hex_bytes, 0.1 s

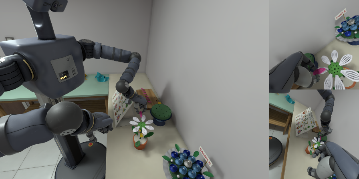R -119 398 296, 0 100 1, 38 -1 92, 17, tips 15 24 124, 16 69 125, 6 43 74, -10 40 66, -21 39 60. L 63 529 573, 5 100 4, -99 6 -16, 4, tips 16 -33 125, 16 -61 125, 6 -44 70, -10 -41 63, -21 -39 57. Base. Camera 802, 2 53 85, 100 -5 0

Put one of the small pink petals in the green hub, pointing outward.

800800800800800800D2180080080080080080080080080080080080080080080081580782E8048137D9FFF800800800800800800800800800800800800800800800800800800
